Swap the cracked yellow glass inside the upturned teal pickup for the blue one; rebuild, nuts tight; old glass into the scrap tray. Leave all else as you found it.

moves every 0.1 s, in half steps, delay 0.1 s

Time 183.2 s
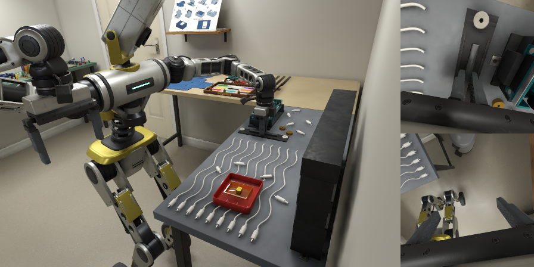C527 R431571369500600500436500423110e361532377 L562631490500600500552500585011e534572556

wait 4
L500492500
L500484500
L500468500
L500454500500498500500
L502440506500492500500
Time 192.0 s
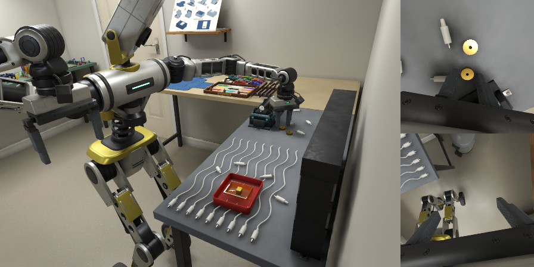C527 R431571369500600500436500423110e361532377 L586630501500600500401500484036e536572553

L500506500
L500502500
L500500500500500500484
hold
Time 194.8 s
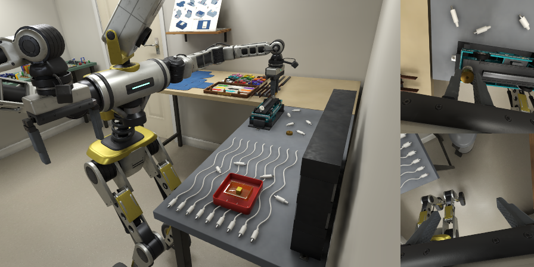C527 R431571369500600500436500423110e361532377 L588608551500600500440500420023e520562574

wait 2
L500502498
L500506498
L500508498
L500510500
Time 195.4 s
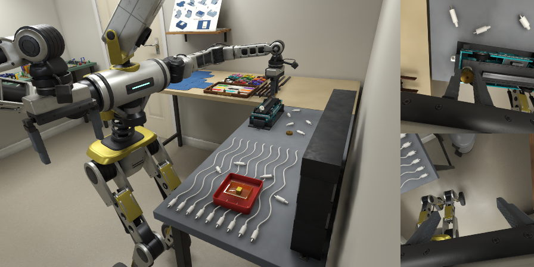C527 R431571369500600500436500423110e361532377 L588609550500600500440500420023e520562574

L500510500
L500510500
hold
L500502500
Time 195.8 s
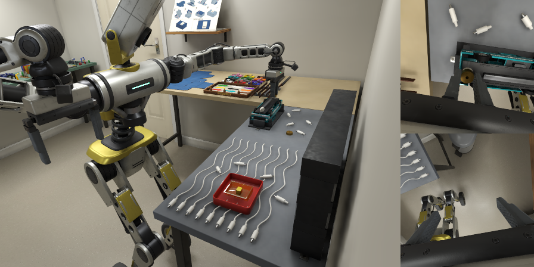C527 R431571369500600500436500423110e361532377 L588611550500600500440500420023e520562574

hold
hold
hold
L500502500500550500500
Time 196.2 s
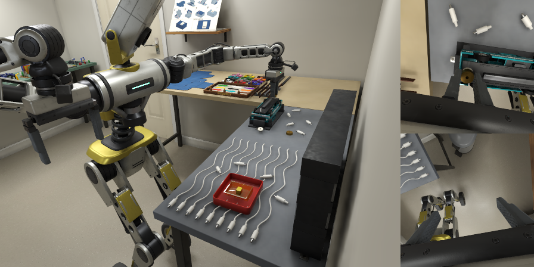C527 R431571369500600500436500423110e361532377 L588611550500600500440500420023e520562574

L500502500500598500500
L500502500500618500500
L500502500500620498500
L500502500500620498500
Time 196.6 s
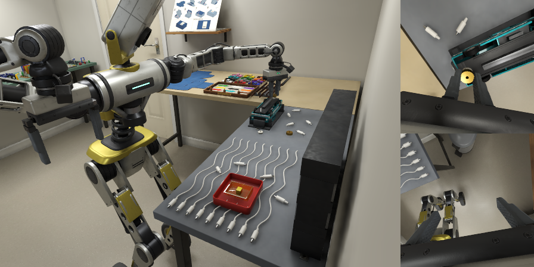C527 R431571369500600500436500423110e361532377 L588611550500600500401500487023e520561574

L500502500500620500500
L500502500500620500500
L502502500500620500500
L502502500500620500500
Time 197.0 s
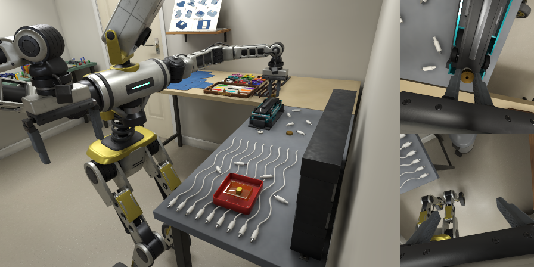C527 R431571369500600500437500423110e361532377 L588611550500600500428500569023e520561574

L502502500500620500500
L500502500500620500500
L500502500500620500500
L500502500500620500500
